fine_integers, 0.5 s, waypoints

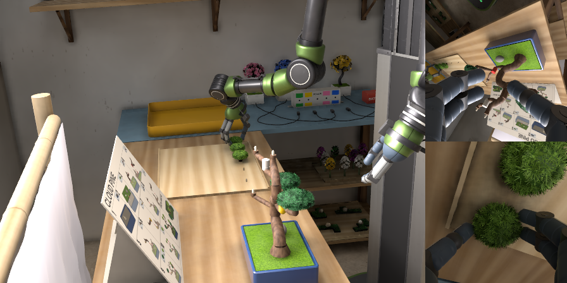R 212 -579 44, 2 -9 -100, 98 18 1, 51, tips 0 -34 145, 12 33 147, -12 34 146. L 398 381 305, 3 -64 -77, 79 48 -38, 26, tips 0 22 145, 12 -21 147, -12 -21 146. Base. Camera 1070 1118 734, -38 -86 -34, -90 43 -6
21247,-57921,4355,19705,23512,-832,5097,0,-3442,14533,1151,3345,14676,-1152,3386,14647,39817,38061,30532,11721,24155,-8573,2561,0,2176,14550,1151,-2087,14668,-1151,-2104,14620,0,0,0

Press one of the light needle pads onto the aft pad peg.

21262,-57970,4373,19705,23501,-839,2994,0,-1395,14075,1152,1800,14397,-1152,1819,14364,39808,38050,30536,11718,24151,-8580,2523,0,2167,14554,1151,-2077,14667,-1151,-2073,14612,-4,0,2
